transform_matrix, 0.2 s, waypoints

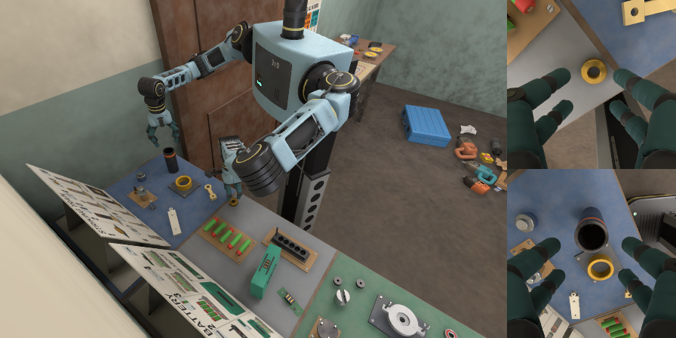R 434 -259 1039, 0 0 -100, -100 8 0, 57, tips 19 -37 131, 19 36 131, -19 37 131, -19 -37 131. L 281 38 938, 0 0 -100, -25 -97 0, 39, tips 19 28 131, 19 -27 131, -19 -27 131, -19 28 131. Base. Camera 537 637 1675, -36 -63 -69, -88 48 2
right matrix: -0.077 -0.997 -0.003 0.434 -0.997 0.077 -0.001 -0.259 0.002 0.002 -1.000 1.039; gripper: 0.057; thumb: 0.019 -0.037 0.131; index: 0.019 0.036 0.131; middle: -0.019 0.037 0.131; ring: -0.019 -0.037 0.131
left matrix: 0.968 -0.251 -0.004 0.281 -0.251 -0.968 -0.003 0.038 -0.003 0.004 -1.000 0.938; gripper: 0.039; thumb: 0.019 0.028 0.131; index: 0.019 -0.027 0.131; middle: -0.019 -0.027 0.131; ring: -0.019 0.028 0.131
base: 0.000 0.000 0.000

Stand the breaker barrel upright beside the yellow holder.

right matrix: -0.064 -0.998 -0.001 0.433 -0.998 0.064 0.000 -0.262 0.000 0.001 -1.000 1.002; gripper: 0.044; thumb: 0.019 -0.029 0.130; index: 0.019 0.025 0.129; middle: -0.019 0.025 0.129; ring: -0.019 -0.025 0.129
left matrix: 0.970 -0.242 -0.003 0.281 -0.242 -0.970 -0.004 0.038 -0.002 0.005 -1.000 0.938; gripper: 0.040; index: 0.019 -0.028 0.131; middle: -0.019 -0.028 0.131
base: 0.000 0.000 -0.001
